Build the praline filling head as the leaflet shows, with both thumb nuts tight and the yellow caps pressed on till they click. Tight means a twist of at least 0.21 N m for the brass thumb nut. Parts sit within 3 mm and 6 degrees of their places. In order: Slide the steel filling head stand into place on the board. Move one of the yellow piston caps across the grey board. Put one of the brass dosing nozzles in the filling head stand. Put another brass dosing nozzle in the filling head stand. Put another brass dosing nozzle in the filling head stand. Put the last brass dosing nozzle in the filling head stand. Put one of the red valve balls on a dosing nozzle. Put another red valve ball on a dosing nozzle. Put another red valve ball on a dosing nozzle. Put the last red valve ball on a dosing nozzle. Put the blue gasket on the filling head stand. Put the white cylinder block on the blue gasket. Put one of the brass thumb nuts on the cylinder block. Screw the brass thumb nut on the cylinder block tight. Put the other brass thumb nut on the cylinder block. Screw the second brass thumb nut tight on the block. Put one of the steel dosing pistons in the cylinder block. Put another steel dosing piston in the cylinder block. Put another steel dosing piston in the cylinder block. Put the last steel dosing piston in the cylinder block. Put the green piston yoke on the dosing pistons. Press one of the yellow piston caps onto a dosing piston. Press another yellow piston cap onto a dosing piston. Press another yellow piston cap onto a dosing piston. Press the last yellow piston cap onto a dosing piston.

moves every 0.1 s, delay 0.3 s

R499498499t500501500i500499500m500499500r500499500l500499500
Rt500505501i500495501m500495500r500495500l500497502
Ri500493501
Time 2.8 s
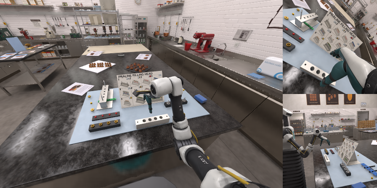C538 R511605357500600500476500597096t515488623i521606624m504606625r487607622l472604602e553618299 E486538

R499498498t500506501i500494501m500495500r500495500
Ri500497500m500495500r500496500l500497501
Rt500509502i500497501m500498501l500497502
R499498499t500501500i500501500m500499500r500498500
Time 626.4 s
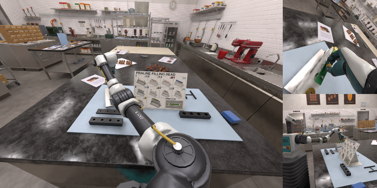C536 R439592426500600500453500588006t515537625i524555624m506560625r490543556l478542551e482573337 E442534

hold
R501500498
R501502498
R501503498
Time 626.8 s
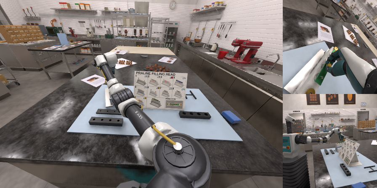C536 R439592426500600500453500588006t515536625i524555624m506560625r490543556l478542551e482573337 E442534

R500503498
R500502498
R500504498
hold
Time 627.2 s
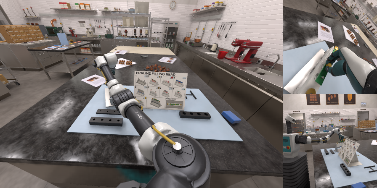C536 R439594426500600500453499588006t515536625i524555624m506560625r490543556l478542551e482574337 E442534

hold
R500501499
R500499498
R500497498
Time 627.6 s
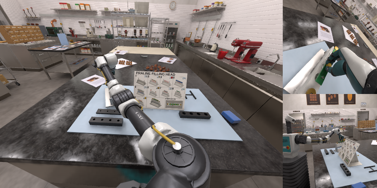C536 R439594426499600501453499588006t515537625i524555624m506560625r490543556l478542551e482574338 E442534

R501496498
R501495498
hold
hold
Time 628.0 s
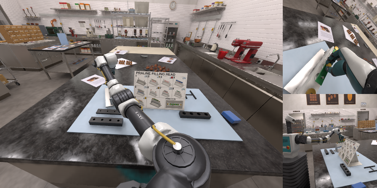C536 R439593426500600500453500588006t515537625i524555624m506560625r490543556l478542551e482574337 E442534

hold
Rt503522491
R500499498t503526489i497490496m500486493
R500501498m500485493
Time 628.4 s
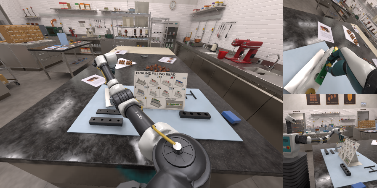C536 R439593426500600500453500588006t515537625i524555624m506560625r490543556l478542551e482574337 E442534

Rt501514495i498495498m500492497
R501500498t499500500i501500500m499500500
Rt500498500i501502500m499502500
Rt500496500i501504500m500504500
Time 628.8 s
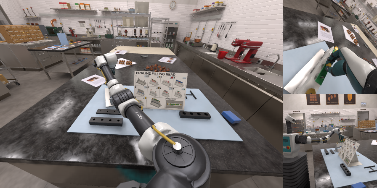C536 R439594426500600500453500588007t515536625i523556625m506560625r490543556l478542551e482574337 E442534

Rt500492500i500507500m500507500r500499502l500499501
Rt500492499i499508500m501507500r500500504l500498505
R500499498i499504500m501507500r500499503l500499504
Rm501506500r500498506l501498504
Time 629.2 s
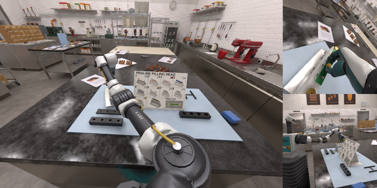C536 R439594426500600500453500588013t515533625i525559625m506563625r490543556l478542551e482574337 E442534

Rt501500500i500500501m500506501r500498505l501499504
Rt500501500r500499505l501500504
R500498499t500502500r500500502
R500497499m501506502r500500502
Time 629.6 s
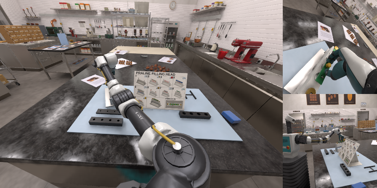C536 R439594426500600500453499588024t515526624i524565625m506567624r490540563l479539557e482574337 E442534

R500495499r500500501l500500501
R500494498
hold
hold
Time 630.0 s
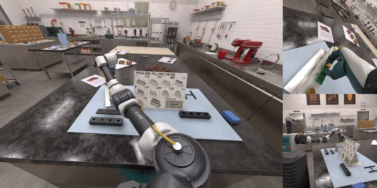C536 R439593426500600500453500588024t515528624i524565626m507568625r490540566l479539559e482574337 E442534

R501497498m499498500
Rt500504501i500494500m499494500
Rt500504500
Rt500504500i500493499m500494499
Rt500505500i500493500m500494500
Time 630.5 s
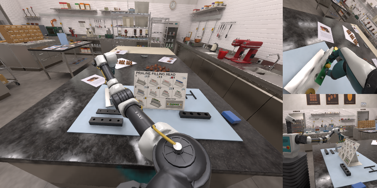C536 R439592426500600500453500588024t515528624i524565626m506571626r490540566l479539560e482573337 E442534

Ri500494500m500494500
Rt500502500i499500500m500495500
Ri499499499m500499499
Rt501511496i498492497m500495497r500500499l500500499
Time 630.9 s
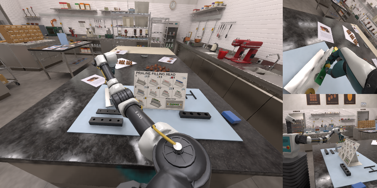C536 R439592426500600500453500588011t515533625i524557626m506563626r490540566l479539560e482573337 E442534

Rt502520493i498487496m500491496r500500497l500500497
Rl501500497
Rr500500497
Ri498492497m499490496r500500497l501501498
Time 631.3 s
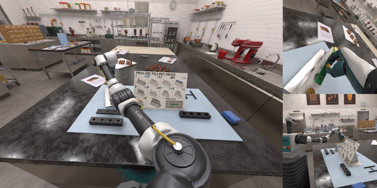C536 R439592426500600500453500588008t515535624i524555626m506561625r490540566l479539559e482573337 E442534

Rt501518493l500500498
Rt502519493m499489495r500500497l500500498
Rl500500498
Rr500501497l500501498
